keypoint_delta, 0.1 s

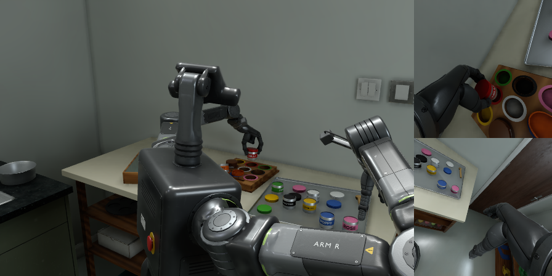R 382 415 784, 0 100 0, 75 0 66, 96, tips 15 -12 123, 21 106 124, 4 106 125, -13 107 122, -28 104 102. L 193 557 1589, 0 100 0, -93 0 -38, 38, tips 14 -21 124, 24 -74 125, 7 -73 125, -10 -43 56, -22 -42 51. Base. Camera 646, 0 29 96, 100 1 0

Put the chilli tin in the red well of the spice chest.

R500500500499500500499500500 L500505501514501506486501495t504476494i498513497m499513496r500500500l501501501 B500500500
